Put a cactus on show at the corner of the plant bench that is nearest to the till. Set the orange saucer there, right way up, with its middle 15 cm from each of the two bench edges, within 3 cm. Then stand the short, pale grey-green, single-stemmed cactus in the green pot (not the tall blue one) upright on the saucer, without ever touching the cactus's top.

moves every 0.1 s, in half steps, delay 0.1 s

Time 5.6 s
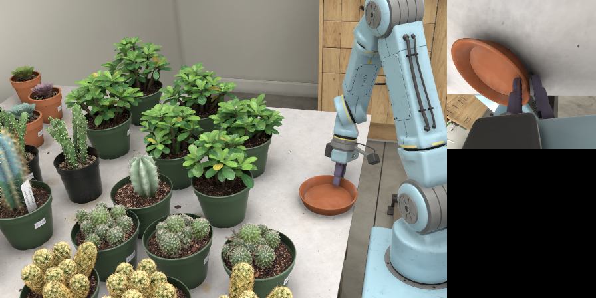C532 R557710540480593468550537578016e581588524

hold
hold
R500500500500500500484
hold
hold
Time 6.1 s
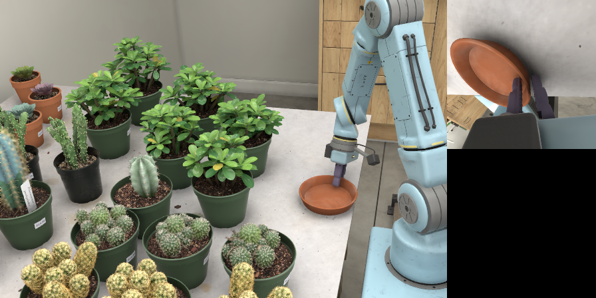C532 R557710540480593469550537578014e580589524

hold
hold
hold
R500496500
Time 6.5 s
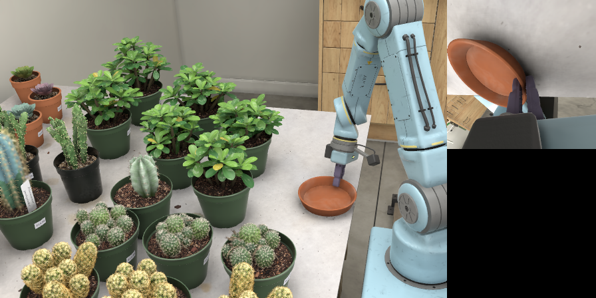C532 R557710540480593469550537578007e580589524

R500482502
R499466504
R501460506
R501460506
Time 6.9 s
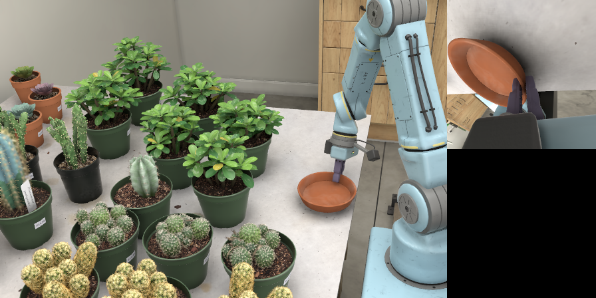C532 R557706541481593470550536578007e581587521

R499474504
R500488500
hold
R500496500495500503500
